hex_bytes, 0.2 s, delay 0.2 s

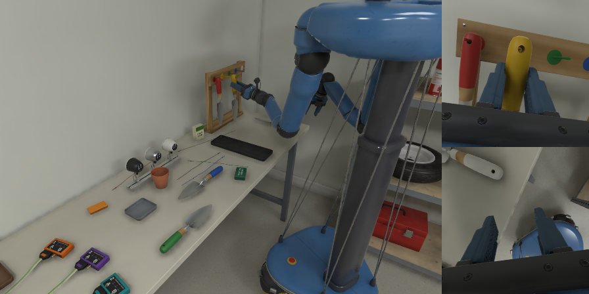R 512 636 1544, -17 94 29, 98 17 1, 52. L 74 482 1605, -80 -27 53, 55 0 83, 29. Base. Camera 779, 0 49 87, 100 1 0

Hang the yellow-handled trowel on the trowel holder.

8008008008008008007277D4809864800800800FF8800800800
